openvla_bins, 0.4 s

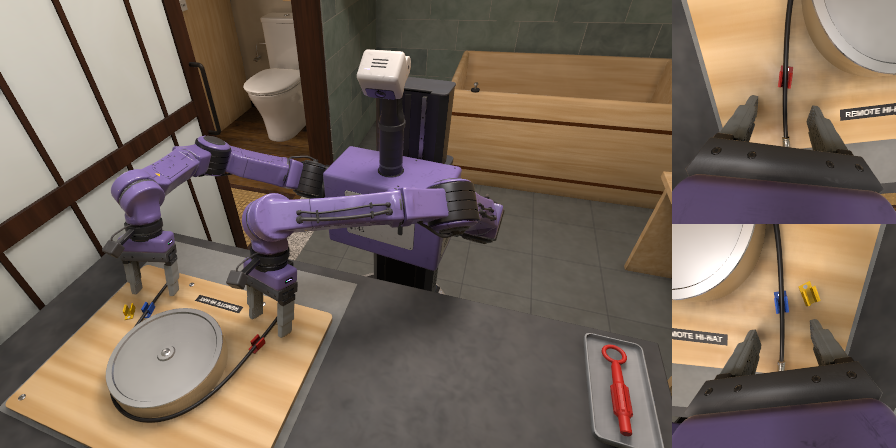R -384 134 863, -2 92 38, -100 -4 5, 70. L -126 182 777, -6 92 39, -77 -29 56, 70. Base. Camera 1462, -7 -77 -63

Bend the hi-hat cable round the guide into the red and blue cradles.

115 67 114 109 110 122 255 149 74 103 112 139 146 255 128 128 128
